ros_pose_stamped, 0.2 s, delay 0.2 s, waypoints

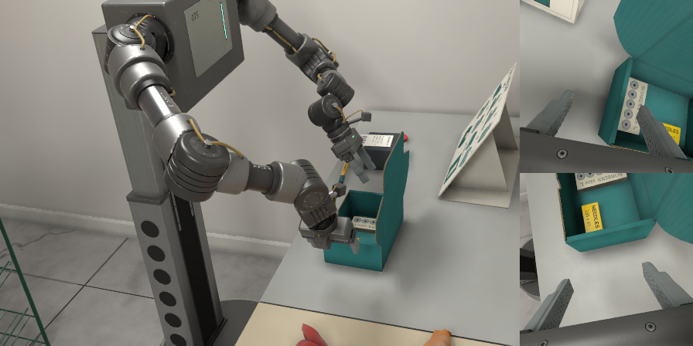R 492 -217 123, 1 50 -87, 100 -2 0, 90. L 485 123 125, 56 -10 -82, 5 -99 15, 82. Base. Camera 890 -1364 1031, -39 78 -49, 92 38 -12
right_pose: {position: {x: 0.4917, y: -0.2172, z: 0.1233}, orientation: {x: -0.688, y: -0.678, z: -0.186, w: 0.181}}
right_gripper: {position: 0.0899}
left_pose: {position: {x: 0.4850, y: 0.1232, z: 0.1251}, orientation: {x: 0.953, y: 0.047, z: 0.292, w: 0.066}}
left_gripper: {position: 0.0823}
base: {forward: 0.0000, left: 0.0000, turn_left: 0.000}

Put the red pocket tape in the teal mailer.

right_pose: {position: {x: 0.4920, y: -0.2165, z: 0.1237}, orientation: {x: -0.691, y: -0.676, z: -0.182, w: 0.179}}
left_pose: {position: {x: 0.4896, y: 0.2453, z: 0.1272}, orientation: {x: 0.945, y: 0.145, z: 0.288, w: 0.062}}
base: {forward: 0.0000, left: 0.0000, turn_left: 0.001}
